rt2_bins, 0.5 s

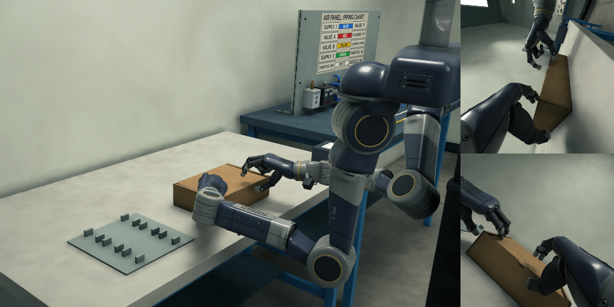R 500 -22 83, 70 25 -67, 63 23 74, 46, tips 15 17 125, 24 77 125, 6 77 125, -10 40 66, -22 39 59. L 536 146 63, 73 -31 -61, -8 85 -52, 66, tips 15 -6 125, 24 -85 125, 6 -88 125, -10 -40 66, -21 -39 59. Base. Camera -277 1097 610, 58 -75 -31, -78 -62 4

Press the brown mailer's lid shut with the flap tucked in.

0 138 128 128 128 128 128 135 128 128 128 128 128 128 128 128 128 128 128 128 128 128 128 128 128 128 128 126 128 85 128 128 128 128 126 128 128 128 128 128 128 128 128 128 128 128 128 128
